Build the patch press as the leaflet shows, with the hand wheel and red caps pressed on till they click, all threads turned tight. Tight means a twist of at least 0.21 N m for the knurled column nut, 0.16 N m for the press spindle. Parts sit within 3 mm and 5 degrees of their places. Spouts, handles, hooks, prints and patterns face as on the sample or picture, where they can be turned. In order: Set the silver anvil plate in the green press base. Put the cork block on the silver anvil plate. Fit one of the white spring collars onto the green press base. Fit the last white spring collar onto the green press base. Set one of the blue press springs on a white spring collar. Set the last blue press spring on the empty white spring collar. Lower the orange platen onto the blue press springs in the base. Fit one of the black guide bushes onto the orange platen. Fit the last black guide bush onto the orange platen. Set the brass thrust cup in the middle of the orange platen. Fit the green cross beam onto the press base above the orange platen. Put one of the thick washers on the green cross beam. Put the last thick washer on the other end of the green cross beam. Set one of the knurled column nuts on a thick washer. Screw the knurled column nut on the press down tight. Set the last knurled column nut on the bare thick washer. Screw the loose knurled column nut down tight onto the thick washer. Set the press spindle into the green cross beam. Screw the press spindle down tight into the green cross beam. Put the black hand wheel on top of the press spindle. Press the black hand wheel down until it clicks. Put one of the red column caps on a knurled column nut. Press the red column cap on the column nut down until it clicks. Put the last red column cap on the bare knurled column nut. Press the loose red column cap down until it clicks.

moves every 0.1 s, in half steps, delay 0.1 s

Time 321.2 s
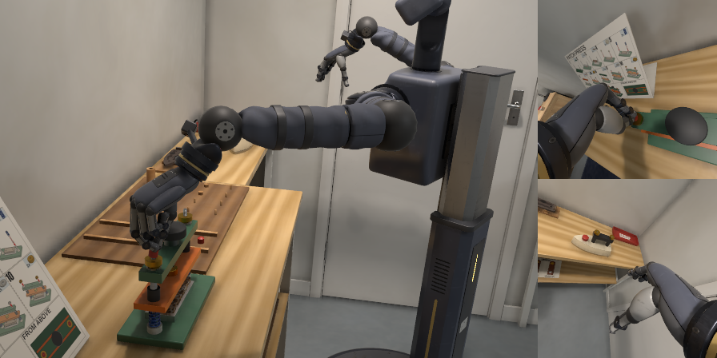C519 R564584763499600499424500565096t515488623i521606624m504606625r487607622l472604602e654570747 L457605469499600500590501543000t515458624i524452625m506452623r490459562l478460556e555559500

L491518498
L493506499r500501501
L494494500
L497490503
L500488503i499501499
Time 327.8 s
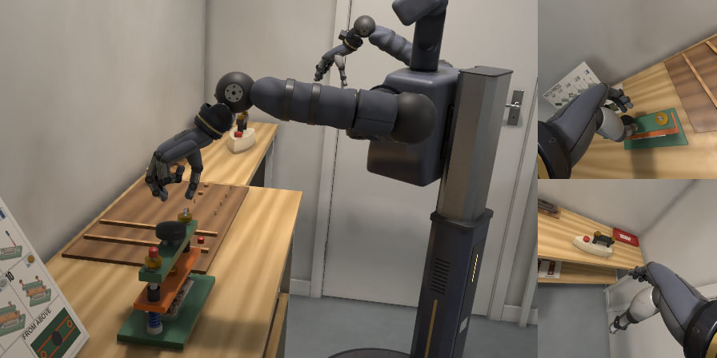C519 R562583762500600500424500565096t515488623i521606624m504606625r487607622l472604602e653570747 L462598510500600500600500506031t515476625i524430625m506430626r490460566l478461559e566555500

L512546597500526500500
L514550596500526500500
L512552594500526500500
L512556591500526500500
L512560591501524499500e474514496
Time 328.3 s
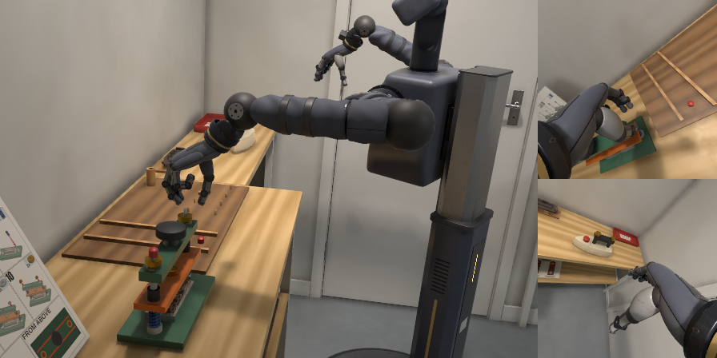C519 R562583762500600500424500565096t515488623i521606624m504606625r487607622l472604602e653570747 L466612536500600499598500481031t515476625i524430625m506430626r490460566l478461559e563557500

L513564587503522500500e467520497
L510568584501522501500
L511570577500522500500
L511570569500520500500
L507566552500514500500
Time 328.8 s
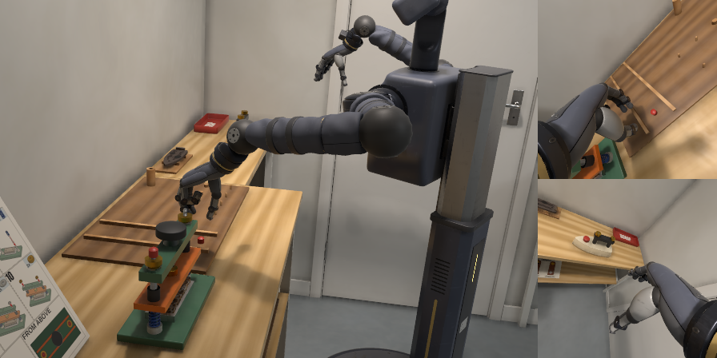C519 R562583762500600500424500565096t515488623i521606624m504606625r487607622l472604602e654569747 L469630558500600500592500462031t515476625i524430625m506430626r490460566l478461559e552561500

L505556534500508500500
L504540517500504500500
L502526507e493516499
Le499510499
hold
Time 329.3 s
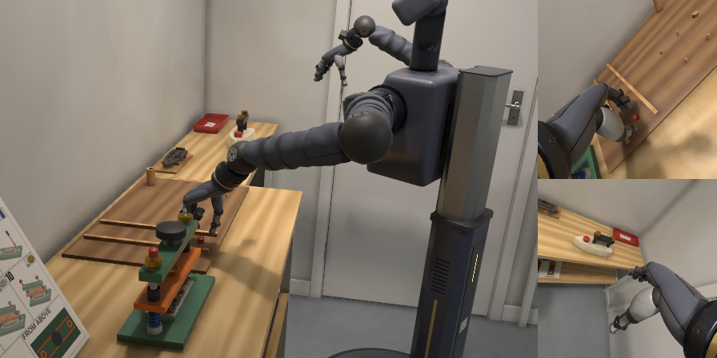C519 R562583762500600500424500565096t515488623i521606624m504606625r487607622l472604602e654570747 L470640563500600500591500458031t515476625i524430625m506430626r490460566l478461559e546564500

hold
hold
L494508500
L492516500501502499500
L493524502
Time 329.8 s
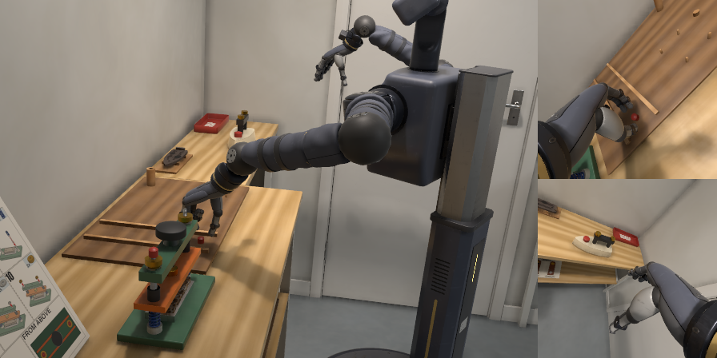C519 R562583762500600500424500565096t515488623i521606624m504606625r487607622l472604602e654570747 L469642563500600500591500458031t515476625i524430625m506430626r490460566l478461559e545565501

L496526502
L497522500
L500514500
hold
hold
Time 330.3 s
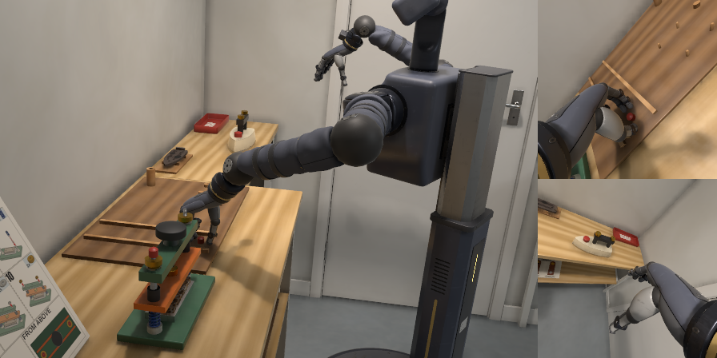C519 R562583762500600500424500565096t515488623i521606624m504606625r487607622l472604602e654570747 L468647563501600500590499457031t515476625i524430625m506430625r490460566l478461559e542566501

Lt500495500i500504500m500505500
Lt500494500i500505500
Lt500494500i500505500m500505500
Lt500494500i500505500m500505500
L500502500t500495500i500505500m500505500
Lt500494500i500505500m500505500
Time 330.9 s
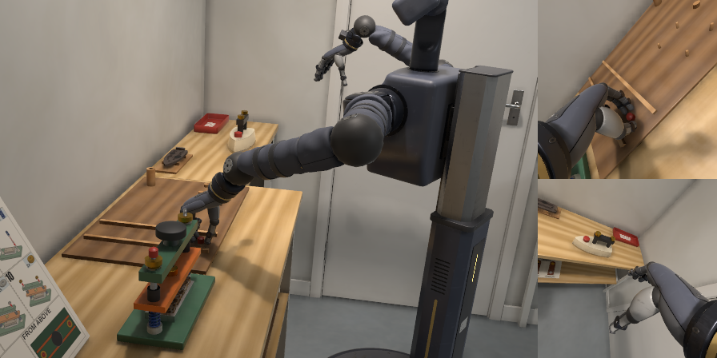C519 R562583762500600500424500565096t515488623i521606624m504606625r487607622l472604602e654570747 L468646563501600500591499457017t515469625i524437625m506437626r490460566l478461559e542566501

Lt500494500i500505500m500506500
Lt500493499i500505500m500506500
Lt500498499i499506500m500501499
Lt501495499i499501500m500502499
Lt501491497i499502498m500504498r500499499l501500499
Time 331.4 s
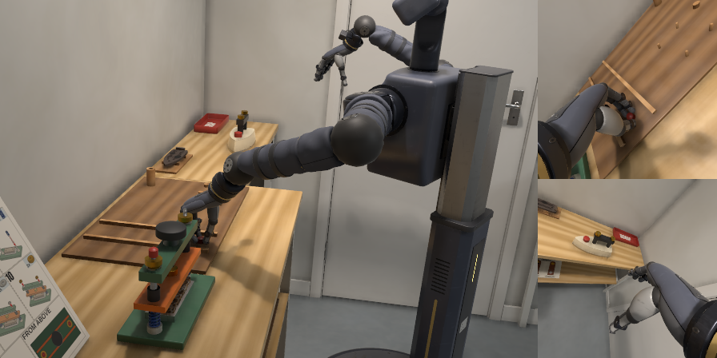C519 R562583762500600500424500565096t515488623i521606624m504606625r487607622l472604602e654570747 L468646563501600500590499457009t515467625i524443626m506441626r490460566l478461559e542566501

Lt501490497r500500497l501500497
Li499503499
Lt501492498r500500497
L500500500i499504499r500500497l501499498
L500488500
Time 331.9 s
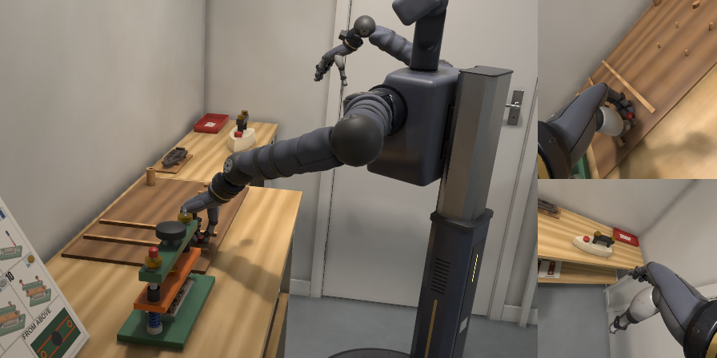C519 R562583762500600500424500565096t515488623i521606624m504606625r487607622l472604602e654570747 L468646563501600500590499457008t515465625i524442626m506442626r490460562l479461557e542566501

L500474494501498501500
L499452480500492500500t500492498r500499498l500499498e534492493
L498434460500484500500e548486492
L497422444500476500500e554478494
L496418429500470500500e554480497
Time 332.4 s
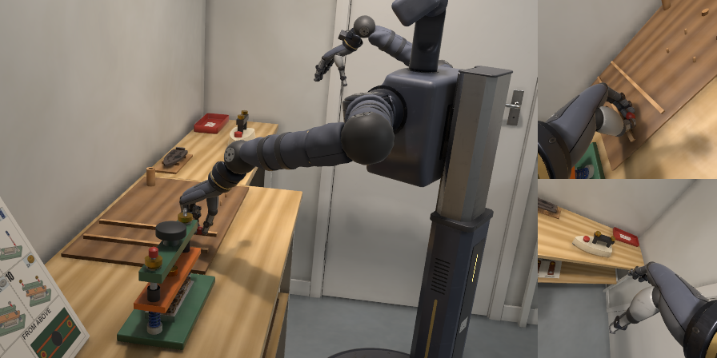C519 R562583762500600500424500565096t515488623i521606624m504606625r487607622l472604602e653570747 L468635557500600501594500465008t515465625i524442625m506442626r490459559l479459554e552562500

L494420422500466500500
L493422418500466500500
L493426415499464499500
L493430415499464499500
L493436415500464500500e521490503
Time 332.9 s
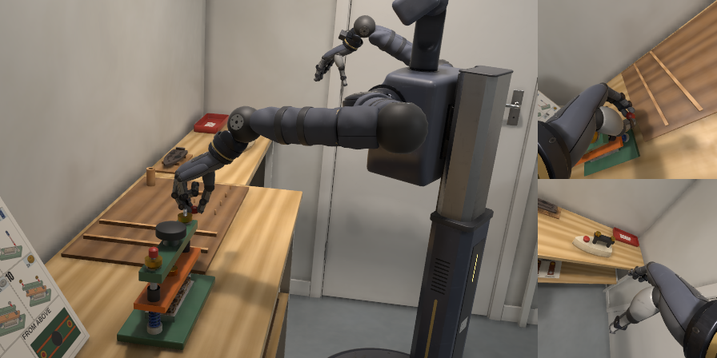C519 R562583762500600500424500565096t515488623i521606624m504606625r487607622l472604602e654570747 L466616538500600501600500493008t515465625i524442625m506442626r490459559l479459554e562558500

L494442420500466500500
L494458432500470500500
L494476446500476500500
L497494465500486500500
L499506480499492499500
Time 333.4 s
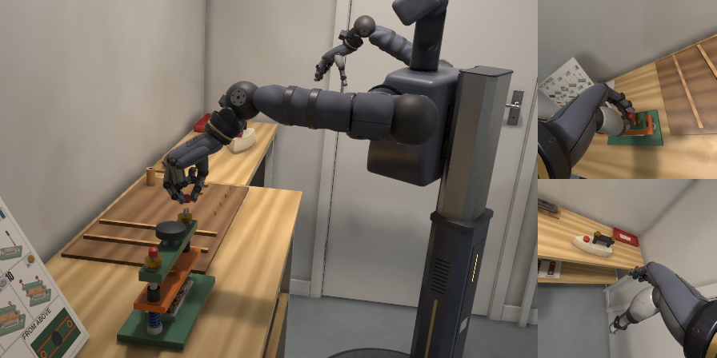C519 R562583762500600500424500565096t515488623i521606624m504606625r487607622l472604602e654570747 L464603518500600501597499523008t515465625i524442625m506442626r490459559l479459554e566554501

hold
hold
Lt499493498r500499499
hold
hold
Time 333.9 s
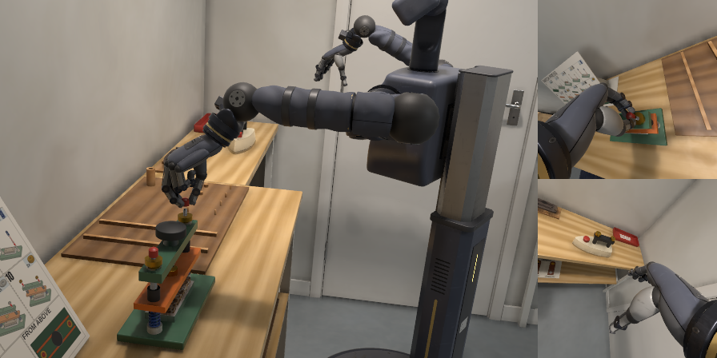C519 R562583762500600500424500565096t515488623i521606624m504606625r487607622l472604602e654570747 L464604516501600501597499525008t515465625i524442625m506442626r490459559l479459554e566554501

L500504500501500501500
L500508503
L500510503
L499510501
L500510500
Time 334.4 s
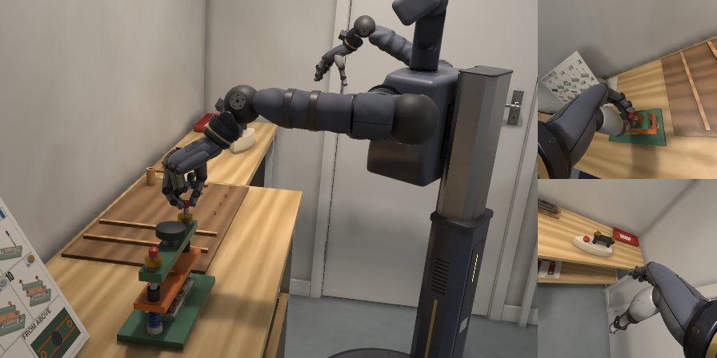C519 R562583762500600500424500565096t515488623i521606624m504606625r487607622l472604602e654570747 L464605516500600501597499525008t514465625i524442625m506442626r490458559l479459553e566555501

L500510500
L500510500
L500508500
hold
L500502500
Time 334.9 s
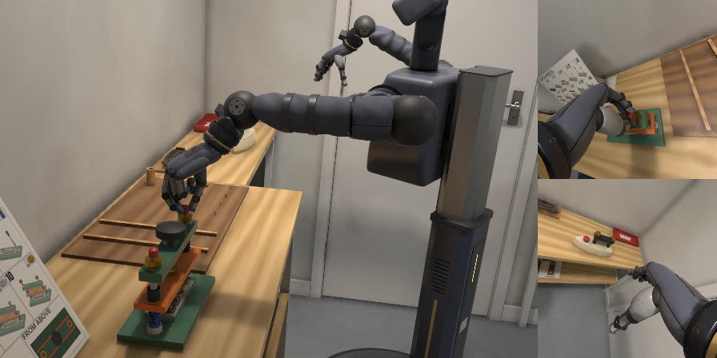C519 R562583762500600500424500565096t515488623i521606624m504606625r487607622l472604602e654570747 L464608516500600501597499525008t514465625i524442625m506442626r490458559l479459553e566555500

hold
hold
Lt500495499i500502500m500503499
Lt500498500i500501500m500501500
Lt500501500i500499500m500499500
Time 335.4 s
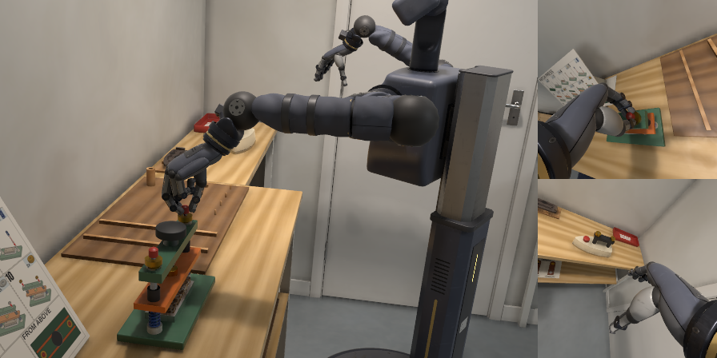C519 R562583762500600500424500565096t515488623i521606624m504606625r487607622l472604602e654570747 L464608516500600501597499525008t514465625i524442626m507442626r490458559l479459553e566555500

Lt500502500i500498500m500498500
Lt500503500i500496500m500496500
Lt500504500i500495500m500495500
Lt500505500i500494500m500495500r500501503l500501502
Lt501504499r500502503l500501504
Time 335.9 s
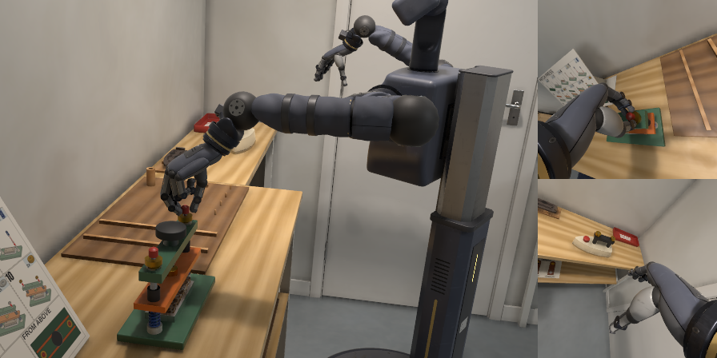C519 R562583762500600500424500565096t515488623i521606624m504606625r487607622l472604602e654570747 L464608516500600501597499525017t514469625i524437626m507437626r490458559l479459553e566555500

Lt501502499i500498500m500498499r500502504
Lr500501503l500501504
hold
L500498500r500500502
L500496500r500500502
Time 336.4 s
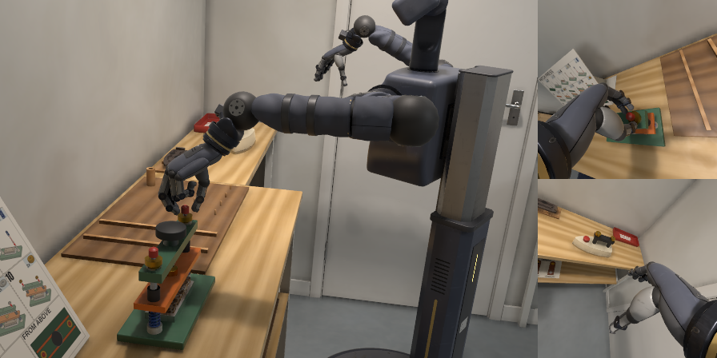C519 R562583762500600500424500565096t515488623i521606624m504606625r487607622l472604602e654570747 L464608516500600501597499525023t515472624i524434626m507434625r490461564l478461559e566555500

L500490500
L497484500r500499501
L496482499
L497484500
hold
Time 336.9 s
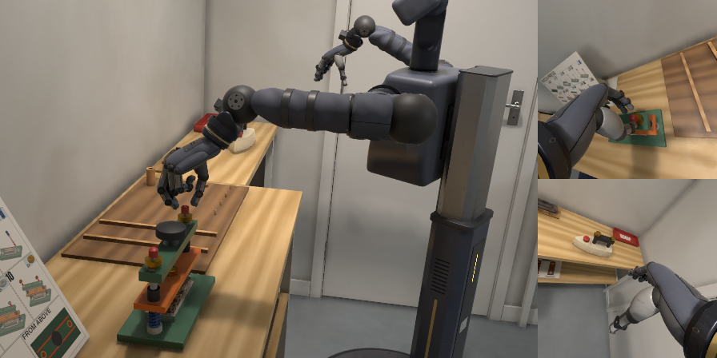C519 R562583762500600500424500565096t515488623i521606624m504606625r487607622l472604602e654570747 L464604517500600501597499525023t515472624i524434626m507434625r490460566l478461559e565554501

hold
hold
Lt500496500i500506500m500504500
L499498499
Lt500496500i500506499m500504500
L500500500t500496500i500506499m500504500
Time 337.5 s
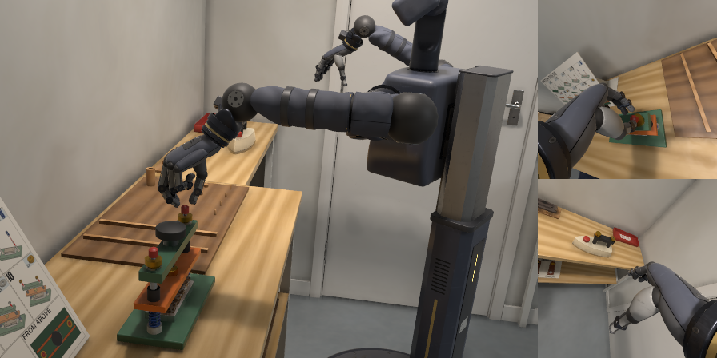C519 R562583762500600500424500565096t515488623i521606624m504606625r487607622l472604602e654570747 L463604516500600501597499525014t515468624i524440625m507438625r490460566l478461559e565554501

Lt500496500i500505500m500504500
Lt500496500m500505500
Lt500496500i500504500m500505500
Lt500496500i500505500m500505500
Lt500496500m500505500
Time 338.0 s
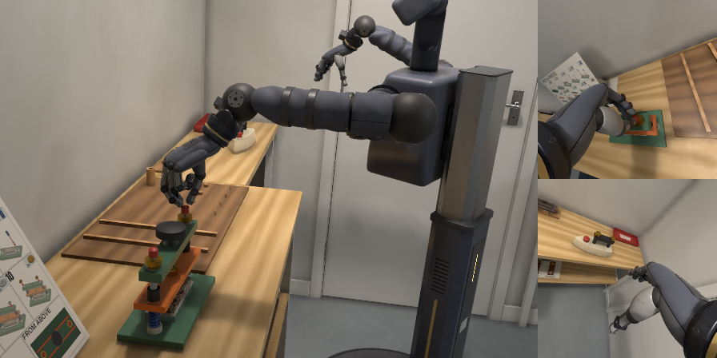C519 R562583762500600500424500565096t515488623i521606624m504606625r487607622l472604602e654570747 L464604516500600501597499525002t515463624i524447626m507445625r490460566l478461559e565554501

Lt500496500m500505500
L500502500t500496500
L500508500t500498499i499502499m500501499
L500514500t501489496i498506498m499505497r500500499l501500499
L500518500t502479491i497511496m499510495r500500497l501500497
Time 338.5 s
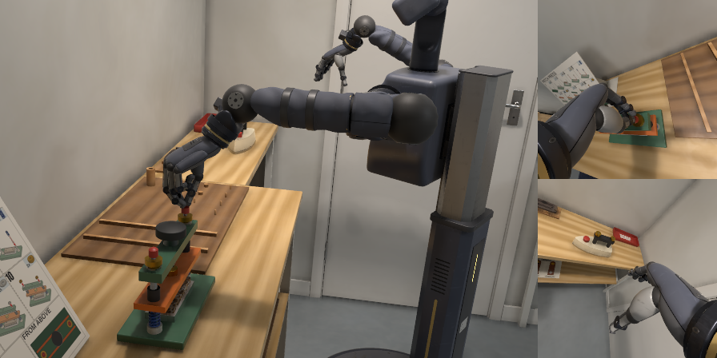C519 R562583762500600500424500565096t515488623i521606624m504606625r487607622l472604602e654570747 L464604516500600501597500525000t515459624i524450625m506449624r490460566l478461559e565554501

L499524499500500500500t502481492i497511496m499509496
L496532499t501487495i498507497m499505498r500500497
L494536497t500494498i499504499m499501500r500500497l500499498
L493538496t500495499r499499498
L491540495r499499500l500499500
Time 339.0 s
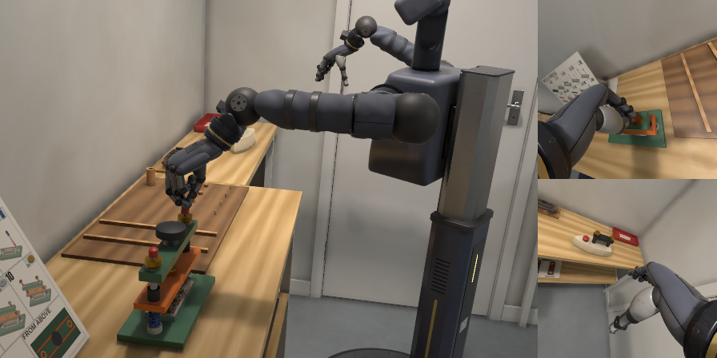C519 R563583763499600500424500565096t515488623i521606624m504606625r487607622l472604602e654570747 L464605517498600501597501525000t515458623i524451625m505453623r490460561l479460555e565555500

hold
Lr500500501
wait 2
L491544495
L491546495
L491550495
L488552495
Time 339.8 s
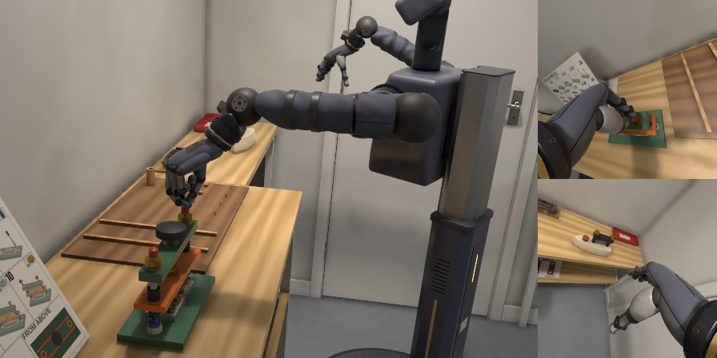C519 R564583763499600499424500565096t515488623i521606624m504606625r487607622l472604602e654570747 L464605517498600501597502525000t515458624i524451625m506453623r490459562l479460556e565555500

L488554495
hold
hold
L490546496
L490540496
L490528496
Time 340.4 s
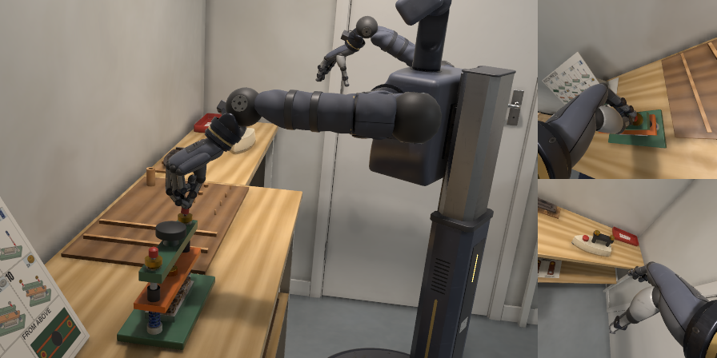C519 R563583763499600500424500565096t515488623i521606624m504606625r487607622l472604602e654570747 L464605517498600501597501526000t515458624i524451625m505453623r490459562l479460556e565555501

L493516496
L494504497
L496494499e504504498
L500490500
L501488501t501492497i498502499
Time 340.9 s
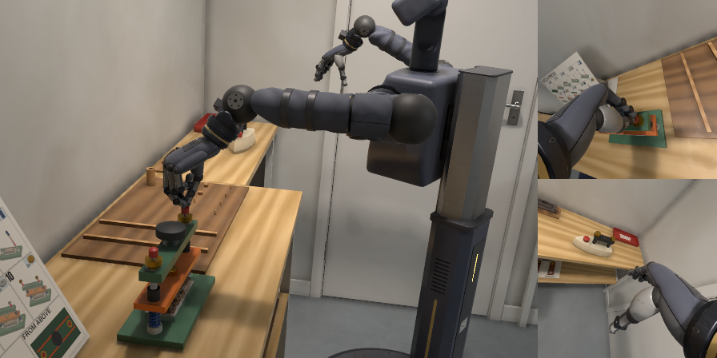C519 R562583762500600500424500565096t515488623i521606624m504606625r487607622l472604602e653570747 L463604516500600501597500525000t515458624i524451625m506451624r490459562l479460556e565555501

Lt501491497m500502499
L500496500t501490496i498504498m500503498r500500499
Lt501490496m500504498l500500499
Lt501489496i499506498r500499499
Lt501488495i498507497m500505497r500499499
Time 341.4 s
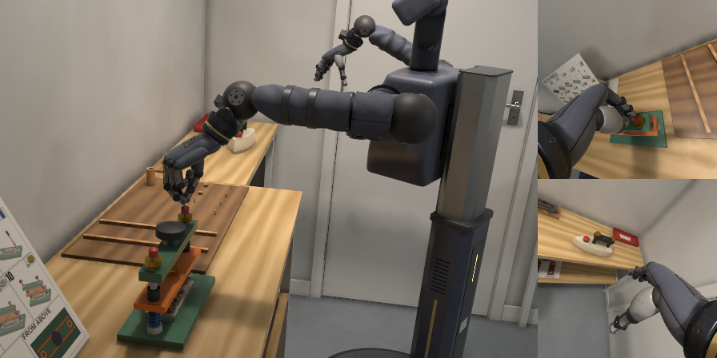C519 R562583762500600500424500565096t515488623i521606624m504606625r487607622l472604602e653570747 L463603516500600501597500525000t515457624i524450625m506451624r490459561l478460555e565554501

Lt501491497i498505498m500504499r500499497l500499498
L503502500t501493498i499503499m500502499r500500498
L506504500t500503499i501495500m500493500r500501501l501500501
L506504500t500513500i502489500m500485501r500500502l500500503
L503504500t500516500i500487499m500483501r500503504l501502505
Lt500514501i500487500r500502504
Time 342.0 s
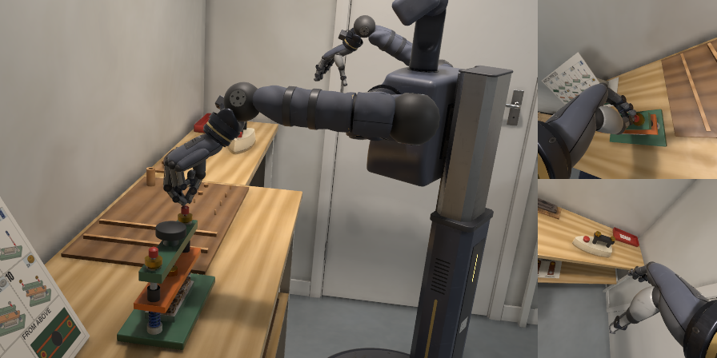C519 R562583762500600500424500565096t515488623i521606624m504606625r487607622l472604602e653570747 L464603516500600501597500525006t515463623i525444625m506441625r490459561l478459556e566554501

L499502501l501501503
L499504501t499502501m500499500
Li499499500r500499501l500500501
L500506500r500499501
L500512500r500499501
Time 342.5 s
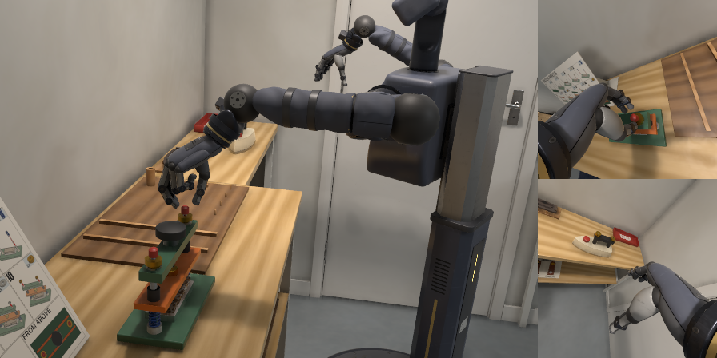C519 R562583762500600500424500565096t515488623i521606624m504606625r487607622l472604602e653570747 L464604516500600501597500525025t515473625i524433625m506433625r490461565l479461560e566555501

L501518501
L501518501
L501512499
hold
hold
